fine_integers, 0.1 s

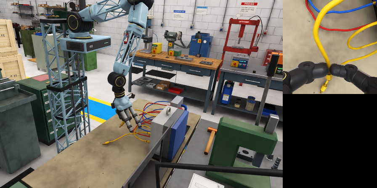R 523 -249 126, 16 9 -98, 84 -54 9, 1, tips 0 -15 158, 30 109 169, 0 9 161, -30 108 169. Base. Camera 925 -1160 746, -29 87 -40, 94 34 5
52330,-24933,12602,-27363,-15080,-2956,56,0,-1463,15816,3034,10916,16887,0,923,16067,-3034,10839,16902,0,0,0

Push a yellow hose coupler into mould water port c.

52427,-24904,14131,-26231,-17332,-2588,0,0,-821,15469,3034,10604,17028,0,-229,15366,-3034,10426,17109,10,0,1
